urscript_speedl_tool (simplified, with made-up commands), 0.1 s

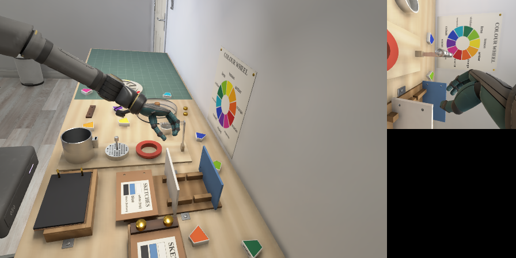R -24 404 579, 51 70 -50, 80 -17 57, 24, tips 13 21 105, 18 57 106, 3 57 106. Base. Camera 1350, 7 54 84, 99 -13 0

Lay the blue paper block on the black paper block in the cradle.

speedl(in_tool([0.053, 0.121, 0.134, -0.17, -0.15, 0.17]), a=5)
rq_move(179)
set_thumb([0.000, 0.000, 0.000])
set_index([0.000, 0.000, 0.000])
set_middle([0.000, 0.000, 0.000])
set_base([0.000, 0.000, 0.00])
